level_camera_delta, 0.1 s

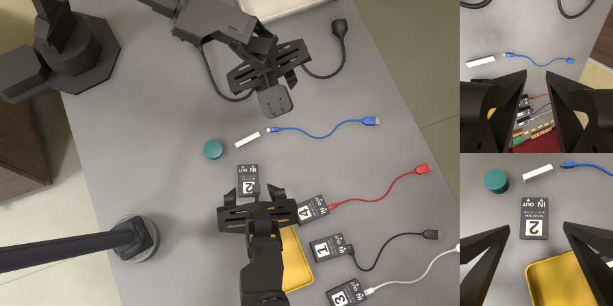R 43 866 145, -6 80 60, 99 -2 11, 66. L 102 767 330, 41 91 -8, 88 -38 28, 24. Camera 920, 0 97 25, 100 0 0

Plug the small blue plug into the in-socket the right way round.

R500500500 L501510497497486508500
